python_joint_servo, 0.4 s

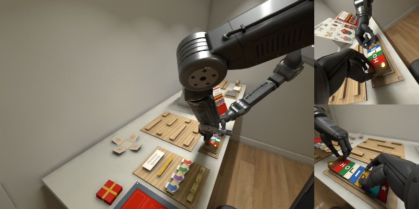R joints 1 45 -59 90 6 1 76, 320 -119 835, -9 64 -77, 99 16 2, 15, tips 14 20 105, 12 59 105, 5 36 62, -8 34 55, -17 33 50. L joints 66 17 -136 91 -16 -17 89, 339 -8 849, 1 -4 -100, -26 97 -4, 18, tips 12 -23 104, 21 -57 106, 5 -50 104, -8 -35 48, -18 -35 44. Torso joints 931. Base. Camera 236 597 1296, 49 -76 -42, -84 -55 2
right.servo_j([0.009, 0.786, -1.025, 1.565, 0.097, 0.009, 1.321])
right.gripper.move(0.015)
right.move_thumb(0.014, 0.020, 0.105)
right.move_index(0.012, 0.059, 0.105)
right.move_middle(0.005, 0.036, 0.062)
right.move_ring(-0.008, 0.034, 0.055)
right.move_little(-0.017, 0.033, 0.050)
left.servo_j([1.148, 0.295, -2.381, 1.581, -0.281, -0.293, 1.557])
left.gripper.move(0.018)
left.move_thumb(0.012, -0.023, 0.104)
left.move_index(0.021, -0.057, 0.106)
left.move_middle(0.005, -0.050, 0.104)
left.move_ring(-0.008, -0.035, 0.048)
left.move_little(-0.018, -0.035, 0.044)
torso.move(0.931)
base.move(0.000, 0.000, 0.000)

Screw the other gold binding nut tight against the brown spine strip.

right.servo_j([0.002, 0.773, -1.016, 1.547, 0.089, 0.015, 1.312])
right.gripper.move(0.017)
right.move_thumb(0.002, 0.018, 0.104)
right.move_middle(0.005, 0.036, 0.063)
right.move_ring(-0.008, 0.034, 0.056)
left.servo_j([0.932, 0.383, -2.146, 1.689, -0.123, -0.794, 1.587])
left.gripper.move(0.009)
left.move_thumb(0.013, -0.024, 0.104)
left.move_index(0.020, -0.045, 0.106)
left.move_middle(0.006, -0.045, 0.105)
left.move_ring(-0.008, -0.034, 0.055)
left.move_little(-0.017, -0.033, 0.051)
torso.move(0.930)
